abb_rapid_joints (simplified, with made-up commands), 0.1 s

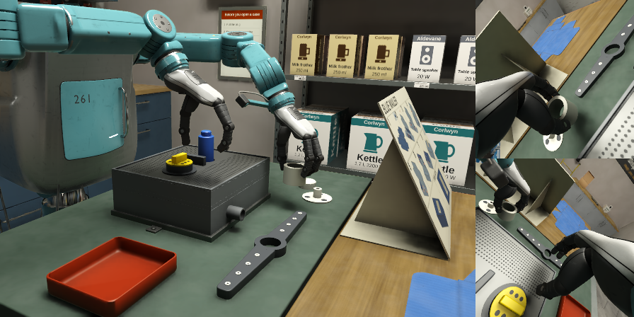R joints 103 32 -91 113 -123 84 -98, 525 -89 175, 1 0 -100, 100 1 1, 68, tips 15 6 124, 24 88 126, 6 89 125. L joints 100 24 -104 78 65 -51 51, 647 100 95, 0 0 -100, -97 25 0, 45, tips 16 -16 124, 24 -76 125, 7 -76 125. Torso joints 270. Base. Camera 932 -725 348, -45 85 -26, 88 47 3
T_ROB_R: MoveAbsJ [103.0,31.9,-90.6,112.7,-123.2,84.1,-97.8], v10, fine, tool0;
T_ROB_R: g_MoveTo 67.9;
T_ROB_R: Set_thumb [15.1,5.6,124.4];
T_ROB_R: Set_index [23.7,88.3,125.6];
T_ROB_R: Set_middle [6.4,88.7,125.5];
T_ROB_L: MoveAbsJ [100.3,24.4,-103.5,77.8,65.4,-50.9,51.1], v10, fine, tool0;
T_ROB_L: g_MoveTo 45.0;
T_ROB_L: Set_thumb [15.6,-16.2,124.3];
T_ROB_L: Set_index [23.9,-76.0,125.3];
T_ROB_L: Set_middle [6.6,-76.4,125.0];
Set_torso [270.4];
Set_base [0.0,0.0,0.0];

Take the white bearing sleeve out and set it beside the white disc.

T_ROB_R: MoveAbsJ [103.2,31.7,-90.3,121.4,-122.9,89.3,-90.5], v400, fine, tool0;
T_ROB_R: Set_thumb [15.1,5.4,123.6];
T_ROB_R: Set_index [23.7,88.4,125.6];
T_ROB_R: Set_middle [6.4,89.1,125.5];
T_ROB_L: MoveAbsJ [96.3,23.4,-104.3,75.5,61.5,-47.7,52.6], v300, fine, tool0;
T_ROB_L: g_MoveTo 30.2;
T_ROB_L: Set_thumb [16.4,-29.8,122.4];
T_ROB_L: Set_index [23.1,-69.2,124.4];
T_ROB_L: Set_middle [6.6,-68.6,123.2];
Set_base [0.1,0.0,0.0];
